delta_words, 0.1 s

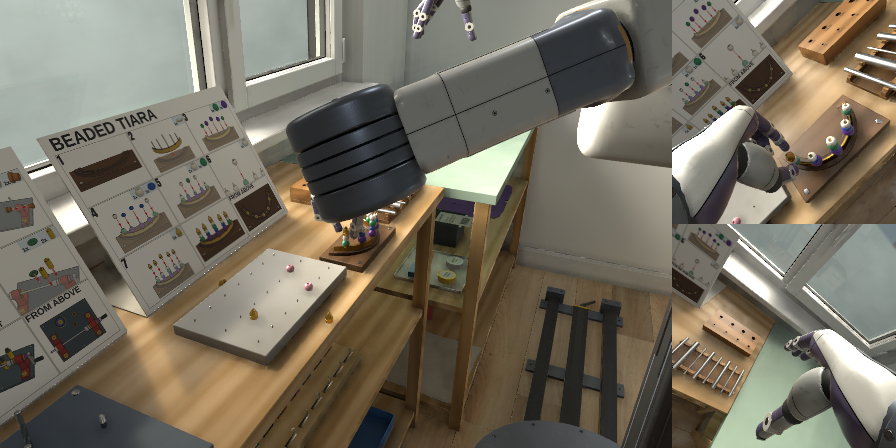R 226 119 1152, 0 100 0, -89 0 45, 96, tips 15 -12 123, 21 106 124, 4 106 125, -13 107 122, -28 104 102. L 14 408 820, 7 99 8, 75 0 -67, 10, tips 15 -29 125, 15 -64 125, 7 -44 72, -10 -41 63, -22 -40 58. Base. Camera 475, 0 44 90, 100 1 0

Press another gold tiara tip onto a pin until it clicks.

L open 1t500500500i500500500m500500501r500501502l500501502
